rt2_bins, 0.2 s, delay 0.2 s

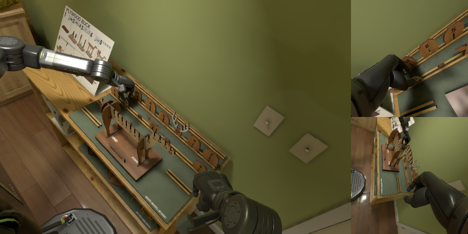R 376 -350 1155, 0 0 -100, 57 82 0, 5, tips 15 32 124, 16 62 126, 7 43 74, -10 40 66, -21 39 59. L 581 209 951, -1 0 -100, -100 -1 1, 6, tips 15 -32 125, 16 -62 126, 6 -44 75, -10 -40 66, -22 -39 59. Base. Camera 145 -382 1703, 54 36 -76, 68 -72 14

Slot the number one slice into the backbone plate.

0 128 128 128 128 128 128 241 128 128 128 128 128 128 128 128 128 128 128 128 128 128 128 128 128 128 128 128 128 243 128 126 128 128 130 128 128 128 128 128 128 128 128 128 128 128 128 128
